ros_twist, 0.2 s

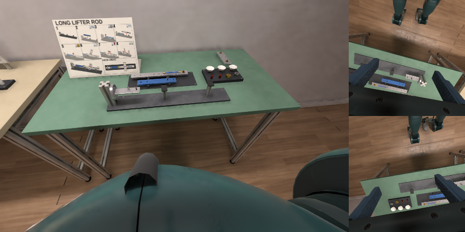R 328 -255 488, 0 0 -100, 0 100 0, 110. L 351 6 474, 0 0 -100, 0 100 0, 110. Base. Head -10 50. Camera 104 -13 485, 63 -11 -77, -17 -98 0

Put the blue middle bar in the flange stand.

right_twist: {linear: {x: 0.000, y: 0.000, z: 0.000}, angular: {x: 0.00, y: 0.00, z: 0.00}}
right_gripper: {position: 0.110}
left_twist: {linear: {x: 0.000, y: 0.000, z: 0.000}, angular: {x: 0.00, y: 0.00, z: 0.00}}
left_gripper: {position: 0.110}
cmd_vel: {linear: {x: 0.268, y: -0.018}, angular: {z: -0.05}}
head: {pan: 0.00, tilt: 0.00}
